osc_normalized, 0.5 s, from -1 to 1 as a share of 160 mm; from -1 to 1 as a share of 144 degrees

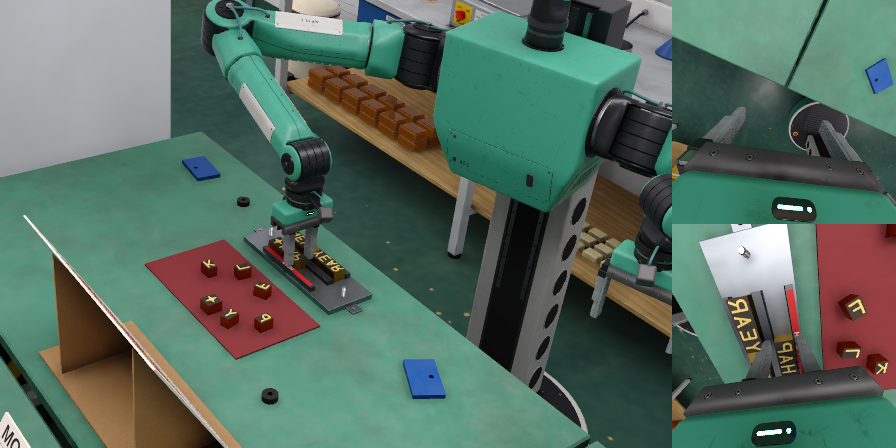R 462 -222 43, 0 0 -100, 97 -25 0, 36. L 468 424 233, 0 0 -100, 0 -100 0, 110. Base. Camera 1671 721 1055, -70 -50 -52, -62 78 9

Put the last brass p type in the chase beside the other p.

[0.287, 0.112, 0.069, -0.001, 0.000, -0.330, 0.34, 0.000, 0.000, 0.000, 0.000, 0.000, 0.000, -1.00, 0.000, 0.000, 0.000]
